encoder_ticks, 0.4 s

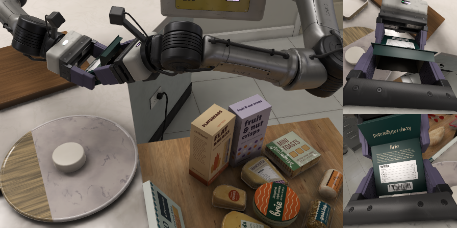R joints 45 75 -47 122 137 -36 -56, 446 -229 298, 27 93 -25, 95 -29 -6, 76. L joints 77 7 -70 88 111 -55 145, 460 -190 324, -29 -84 -46, -95 30 5, 78. Torso joints 322. Base. Camera 1065 7 761, -73 -9 -68, -12 99 -1
2563,2896,1508,3439,3609,1636,1410,76,2919,2129,1255,3053,3307,1420,3695,78,322,0,0,2048

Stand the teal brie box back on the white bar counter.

2563,2896,1509,3439,3610,1636,1409,90,2919,2129,1256,3053,3308,1420,3694,75,322,0,0,2048
